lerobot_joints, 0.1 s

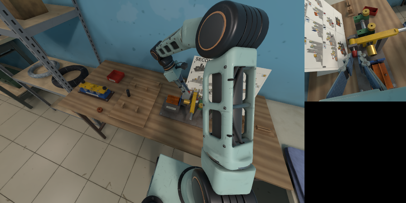R joints -21 40 18 90 -42 83 145, 487 126 145, 1 -64 -77, -100 -1 -1, 16. Torso joints 344. Base. Camera -11 161 641, 56 21 -80, 34 -94 0
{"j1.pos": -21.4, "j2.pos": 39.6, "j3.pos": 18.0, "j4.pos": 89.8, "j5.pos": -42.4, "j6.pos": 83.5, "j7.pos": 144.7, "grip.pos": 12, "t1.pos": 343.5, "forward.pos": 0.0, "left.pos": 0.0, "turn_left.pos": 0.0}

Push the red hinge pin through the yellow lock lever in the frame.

{"j1.pos": -21.0, "j2.pos": 39.2, "j3.pos": 17.8, "j4.pos": 90.4, "j5.pos": -42.6, "j6.pos": 82.9, "j7.pos": 144.4, "grip.pos": 0, "t1.pos": 343.5, "forward.pos": 0.0, "left.pos": -0.1, "turn_left.pos": 0.0}
